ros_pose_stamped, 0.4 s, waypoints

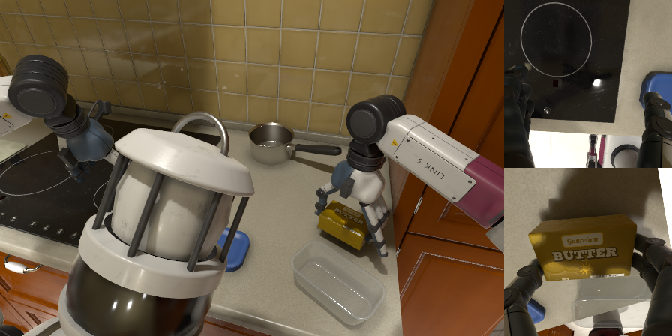R 631 -200 966, -8 4 -100, -41 -91 0, 95, tips 0 -59 145, 23 53 147, 0 53 147, -23 89 140. L 559 290 1041, 30 0 -95, 0 -100 0, 126, tips 0 76 145, 23 -74 147, 0 -74 147, -23 -74 147. Camera 166 -148 1436, 76 24 -60, 29 -96 -2
right_pose: {position: {x: 0.6313, y: -0.1996, z: 0.9658}, orientation: {x: -0.977, y: 0.208, z: 0.042, w: 0.011}}
right_gripper: {position: 0.0946}
right_thumb: {thumb_x: 0.0000, thumb_y: -0.0589, thumb_z: 0.1453}
right_index: {index_x: 0.0230, index_y: 0.0533, index_z: 0.1469}
right_middle: {middle_x: 0.0000, middle_y: 0.0535, middle_z: 0.1467}
right_ring: {ring_x: -0.0230, ring_y: 0.0886, ring_z: 0.1403}
left_pose: {position: {x: 0.5593, y: 0.2897, z: 1.0406}, orientation: {x: -0.989, y: -0.001, z: -0.151, w: 0.001}}
left_gripper: {position: 0.1261}
left_thumb: {thumb_x: 0.0000, thumb_y: 0.0757, thumb_z: 0.1449}
left_index: {index_x: 0.0230, index_y: -0.0741, index_z: 0.1465}
left_middle: {middle_x: 0.0000, middle_y: -0.0741, middle_z: 0.1465}
left_ring: {ring_x: -0.0230, ring_y: -0.0741, ring_z: 0.1465}

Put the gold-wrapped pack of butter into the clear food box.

right_pose: {position: {x: 0.6309, y: -0.1991, z: 1.0228}, orientation: {x: -0.977, y: 0.208, z: 0.042, w: 0.011}}
right_gripper: {position: 0.0795}
right_thumb: {thumb_x: 0.0000, thumb_y: -0.0416, thumb_z: 0.1466}
right_index: {index_x: 0.0230, index_y: 0.0397, index_z: 0.1470}
right_middle: {middle_x: 0.0000, middle_y: 0.0377, middle_z: 0.1468}
right_ring: {ring_x: -0.0230, ring_y: 0.0885, ring_z: 0.1394}
left_pose: {position: {x: 0.5592, y: 0.2899, z: 1.0404}, orientation: {x: -0.989, y: -0.001, z: -0.151, w: 0.001}}
